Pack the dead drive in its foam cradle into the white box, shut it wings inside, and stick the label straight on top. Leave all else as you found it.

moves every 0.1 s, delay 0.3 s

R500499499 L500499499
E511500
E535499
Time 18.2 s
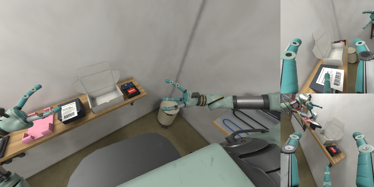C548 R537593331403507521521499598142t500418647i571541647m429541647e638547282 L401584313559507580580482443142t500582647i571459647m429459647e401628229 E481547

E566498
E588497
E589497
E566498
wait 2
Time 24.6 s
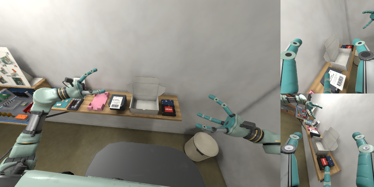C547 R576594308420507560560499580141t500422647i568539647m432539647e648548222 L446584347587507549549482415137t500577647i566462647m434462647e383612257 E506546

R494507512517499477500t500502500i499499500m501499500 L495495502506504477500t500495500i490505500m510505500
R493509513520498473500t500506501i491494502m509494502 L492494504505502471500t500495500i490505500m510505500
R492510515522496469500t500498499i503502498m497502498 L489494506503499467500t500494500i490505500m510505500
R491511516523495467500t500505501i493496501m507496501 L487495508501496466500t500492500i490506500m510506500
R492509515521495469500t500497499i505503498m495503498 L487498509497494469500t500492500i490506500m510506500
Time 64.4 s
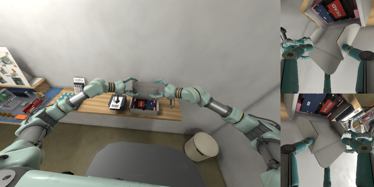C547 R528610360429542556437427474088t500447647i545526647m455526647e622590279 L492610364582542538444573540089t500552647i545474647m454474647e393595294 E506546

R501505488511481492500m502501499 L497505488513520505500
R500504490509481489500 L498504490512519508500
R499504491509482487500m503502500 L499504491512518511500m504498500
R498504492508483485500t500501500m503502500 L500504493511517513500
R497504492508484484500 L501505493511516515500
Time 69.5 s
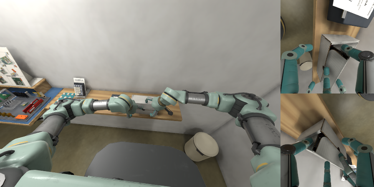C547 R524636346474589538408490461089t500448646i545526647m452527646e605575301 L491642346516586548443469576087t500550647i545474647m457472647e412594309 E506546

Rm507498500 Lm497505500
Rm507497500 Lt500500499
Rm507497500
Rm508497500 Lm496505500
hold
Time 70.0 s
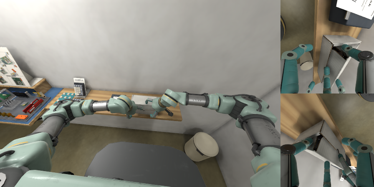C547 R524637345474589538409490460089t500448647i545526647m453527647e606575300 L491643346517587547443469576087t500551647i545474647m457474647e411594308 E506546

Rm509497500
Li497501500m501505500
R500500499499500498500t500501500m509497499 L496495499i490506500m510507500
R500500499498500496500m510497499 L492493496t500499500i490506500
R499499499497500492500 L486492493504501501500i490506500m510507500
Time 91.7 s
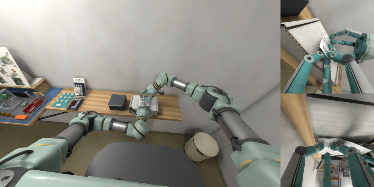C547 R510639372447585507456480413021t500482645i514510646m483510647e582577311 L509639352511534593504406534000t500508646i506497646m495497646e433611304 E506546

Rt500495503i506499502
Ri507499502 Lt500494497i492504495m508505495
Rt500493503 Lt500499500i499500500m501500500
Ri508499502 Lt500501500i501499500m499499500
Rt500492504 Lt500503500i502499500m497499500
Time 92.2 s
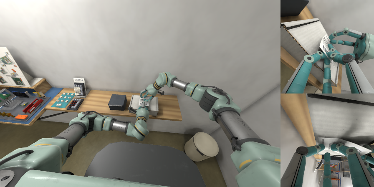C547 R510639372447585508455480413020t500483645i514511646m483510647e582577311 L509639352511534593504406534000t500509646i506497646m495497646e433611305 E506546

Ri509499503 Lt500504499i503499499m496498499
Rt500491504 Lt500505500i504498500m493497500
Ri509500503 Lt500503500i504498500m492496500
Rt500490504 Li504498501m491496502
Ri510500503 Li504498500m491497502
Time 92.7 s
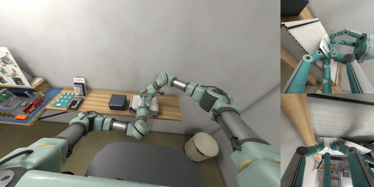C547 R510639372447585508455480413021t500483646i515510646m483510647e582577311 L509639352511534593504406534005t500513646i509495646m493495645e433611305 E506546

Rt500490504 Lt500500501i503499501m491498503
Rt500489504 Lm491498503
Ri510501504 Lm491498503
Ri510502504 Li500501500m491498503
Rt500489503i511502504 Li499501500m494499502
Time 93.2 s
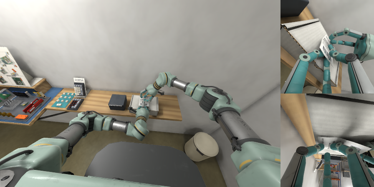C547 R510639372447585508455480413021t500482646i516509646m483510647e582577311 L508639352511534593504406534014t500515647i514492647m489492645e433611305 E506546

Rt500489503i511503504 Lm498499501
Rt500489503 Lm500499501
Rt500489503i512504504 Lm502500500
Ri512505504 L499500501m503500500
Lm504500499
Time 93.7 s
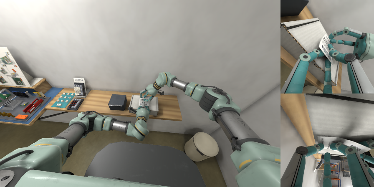C547 R510639372447585507456480413022t500481646i516508646m483510647e581577311 L509639352511534593504406534019t500515647i514492647m481492648e433611305 E506546

Rt500489504i513506504 Lm504500499
Lm504500499
Ri513507505
Rt500488504 Lm503499499
Ri514507505
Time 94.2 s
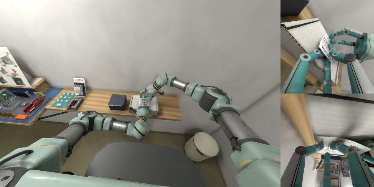C547 R510639372447585507456480413022t500481646i516508646m483510647e581577311 L509639352511534593504406534016t500515647i514493647m485492647e433611305 E506546

Ri514508505 L500499498
L499499496
L499500494
Ri515508505 L499500493
hold
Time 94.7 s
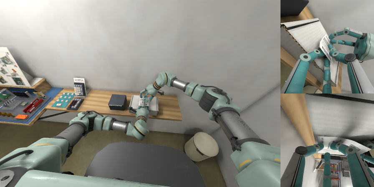C547 R510639372447585507456480413022t500481646i516509646m483510647e581577311 L509639352511534593504406534014t500515647i514493647m488492646e433611305 E506546

Ri515508505
Li499499499
Rt500489504i515507505 Lm499498500
hold
Li500498500m499498501
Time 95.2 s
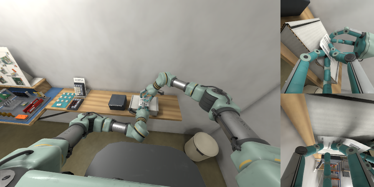C547 R510639372447585507456480413024t500480646i517511646m483510647e581577312 L508639350511534593504406534013t500515647i514493647m488493646e433612304 E506546

Ri516506505 L500499497
L499500494i500498501
Rt500490503i516505504 L498500489i500498501m499497501
L498500485i500498501m499497501
L497500483
R501509497 L498499485
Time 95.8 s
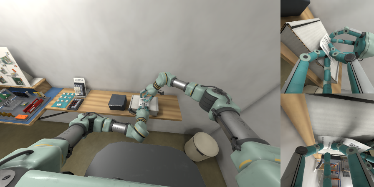C547 R510639372447585507456480413024t500480647i517511647m483510647e581577311 L508639349511534593504406534014t500515647i513493646m487493647e433613303 E506546

L498499488i500501500m499500500
Rt500491503i516504504 Lm500501500
hold
hold
Ri516504505
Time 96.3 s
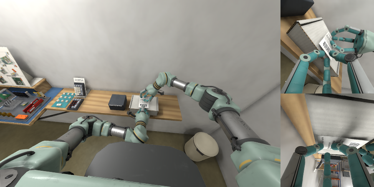C547 R510639372447585507456480413024t500480646i517511646m483510647e581577311 L508639343511535593504406534015t500515647i513492647m486491647e432616300 E506546

hold
R501508497i517503505 L500500499
R501503497 L498500496
R501497496t500492503 L496499491t500504500i503499500m498499500
R500492489 L491498482498500500500t500509500i508496500m493496500
R499489480t500495502 L487497475496499500500
R497489469t500501500i513503503 L484496473491497501500
R495491463t500506498i508502501 L483495476486494501500e495514481
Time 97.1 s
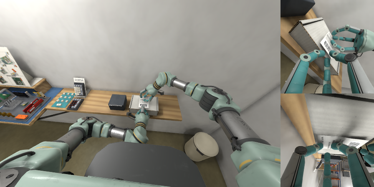C547 R510638371447585507456479413028t500476648i519510648m483510647e582576311 L507639341511535593504406534017t500517647i514492647m486491647e431618298 E506546

R496497465t500507498i498500499 L481494483483493501500t500509500i508495500m492495500
R496503470t500505498i488498497 L479493489482492501500t500517500i515491500m485492500
R498510479i487497496 L480494494483492501500t500524500i521488500m479488500
R498513488i490497497 L481495496485493501500t500526499i523487499m476487499
R499513494 L486496497489495501500t500526499i524486499m476486499
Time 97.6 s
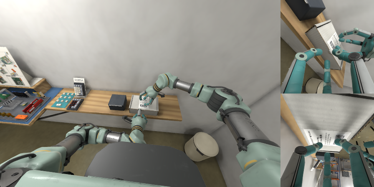C547 R508636360448585507456479413033t500479647i530513650m483510647e591576308 L500639332506549587502413549040t500528647i524486647m477486647e429624290 E506546

R500512497 L490497498492497501500t500526499i524486499m476486499
R500508498 L495498498t500523500i521488500m479488500
Lt500514501i516491500m484491500
hold
Rt500498501 L499499500500499500500t500505500
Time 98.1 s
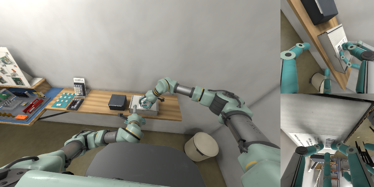C547 R508640356447585507456480413023t500481646i516510646m483510647e592578307 L494638331499564577499423564121t500569647i559466647m441466647e430628284 E506546

Rt500497502i503499501
Lt500502499
Rt500496502
Ri504498502
Rt500495502
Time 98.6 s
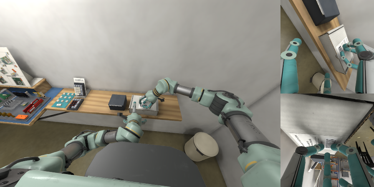C547 R508640357447585507456480413022t500482645i515511646m483510647e592578307 L493638331498564576499423564142t500583647i571459647m429459647e431628284 E506546

Rt500495503i505498502
Rt500495503 L500498499
Rt500495503i506498502
Rt500494503
Ri507498502 L500499499
Rt500493502
hold
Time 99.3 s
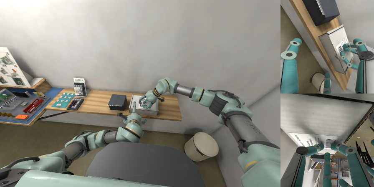C547 R508640357447585507456480413022t500482646i515510646m483510647e592578307 L493638331498564577499423564142t500582646i571459647m429459647e431629284 E506546

Rt500493502i508499501
R499504498t500493503i508499502
R500499498t500493503
R502489497t500483502i516504502m493504500
R508477496t500473501i525510501m485508500
R520467494t500465498i533517498m479512500
R535462490t500479498i525516497m479512500
R549465485t500506499i497502499m497502500
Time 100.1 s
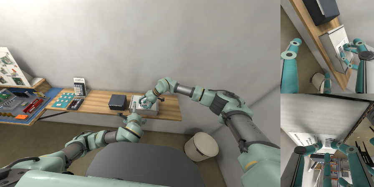C547 R509638356448585506456479413045t500466648i528512648m477513647e593577307 L493638331498564576499424564142t500582646i571459647m429459647e431629283 E506546

R558470483t500507500i494500500m496502499
R562476482t500497500i500503501m491505500
R563481483t500482500i513509500m482510500
R560485483t500478500i520512500m478513500
R555488484t500474500i522513500m477514500
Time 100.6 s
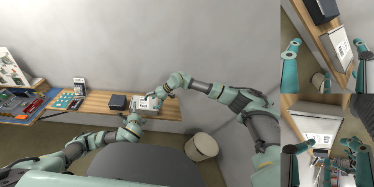C547 R527625351448585507455480413078t500453647i542524646m460523647e609569300 L493638331498564577499423564142t500582646i571459647m429459647e431629283 E506546

R545490486t500483500i518510499m482511499
R533492489t500491500i510506499
R520494493t500494500
Rm499500500
Rt500498499
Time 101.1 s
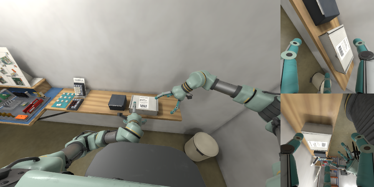C547 R548621346447585507456479413142t500421647i570540646m430541647e623565287 L493638331498564577499423564142t500582646i571459647m429459647e431629283 E506546

hold
Rt500501500
hold
hold
hold
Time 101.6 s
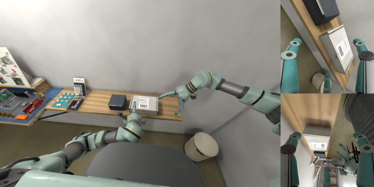C547 R550620345447585506456479413142t500418646i571541646m429541646e625565286 L493638331498564577499423564142t500582646i571459647m429459647e431629283 E506546

R499499499
hold
hold
hold
hold
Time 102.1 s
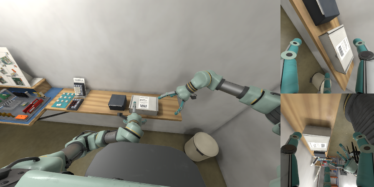C547 R551620345447585506456479413142t500418647i571541646m429541646e625565286 L493638331498564577499423564142t500582646i571459647m429459647e431629283 E506546

hold
hold
hold
hold
hold
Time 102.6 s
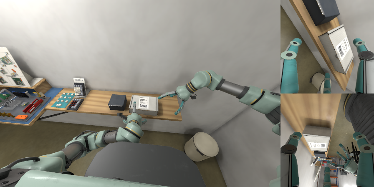C547 R551620345447585506456479413142t500418647i571541646m429541646e625565286 L493638331498564576499423564142t500582646i571459647m429459647e431629283 E506546

done
